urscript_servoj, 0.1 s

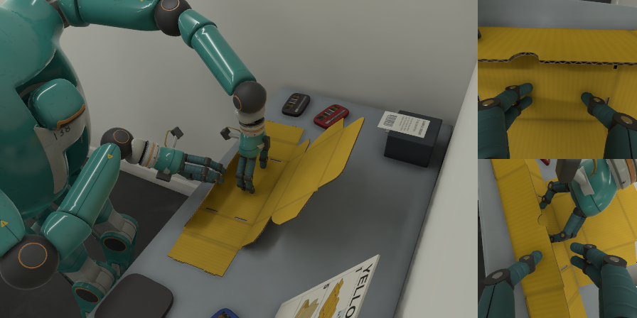R joints 52 35 -65 120 -3 -80 105, 489 -22 74, 82 20 -53, 57 -40 72, 43, tips 0 -32 146, 12 28 147, -12 28 147. L joints 95 24 -97 53 103 -68 -60, 573 51 19, 0 -1 -100, 27 96 -1, 75, tips 0 46 145, 12 -45 146, -12 -47 146. Torso joints 474. Base. Camera 741 -689 759, -20 72 -67, 98 20 -8
servoj([0.9104, 0.6075, -1.1341, 2.0915, -0.0523, -1.3936, 1.8411]) # right
rq_move(168) # right
set_thumb([0.000, -0.032, 0.146]) # right
set_index([0.012, 0.028, 0.147]) # right
set_middle([-0.012, 0.028, 0.147]) # right
servoj([1.6647, 0.4137, -1.6926, 0.9169, 1.7991, -1.1898, -1.0413]) # left
rq_move(104) # left
set_thumb([0.000, 0.046, 0.145]) # left
set_index([0.012, -0.045, 0.146]) # left
set_middle([-0.012, -0.047, 0.146]) # left
set_torso([0.474])
set_base([0.000, 0.000, 0.0000])

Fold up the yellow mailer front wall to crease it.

servoj([0.9349, 0.6401, -1.0982, 2.1662, 0.1163, -1.4863, 1.7765]) # right
rq_move(153) # right
set_thumb([0.000, -0.038, 0.146]) # right
set_index([0.012, 0.032, 0.147]) # right
set_middle([-0.012, 0.031, 0.147]) # right
servoj([1.6541, 0.4083, -1.6996, 0.9119, 1.7930, -1.1814, -1.0422]) # left
rq_move(105) # left
set_thumb([0.000, 0.046, 0.146]) # left
set_index([0.012, -0.046, 0.147]) # left
set_middle([-0.012, -0.047, 0.147]) # left
set_base([0.000, 0.000, -0.0001])
